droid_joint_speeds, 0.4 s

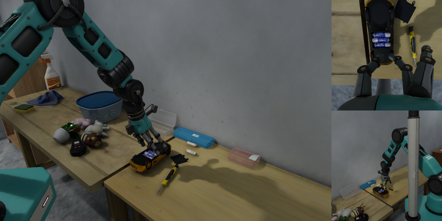R joints -44 44 108 0 15 85, 394 365 860, 16 16 -97, 76 -65 2, 11, tips 0 -15 125, 19 74 118, 0 11 127, -19 73 118. Camera 452 -389 1318, 2 92 -40, 100 -4 -4

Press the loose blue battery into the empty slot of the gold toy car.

[0.00, -0.45, 1.03, 0.01, -1.56, 0.00, 0.00, 0.000, -0.038, -0.010, 0.000, 0.013, -0.013, 0.000, 0.045, -0.009, 0.000, 0.011, -0.008]
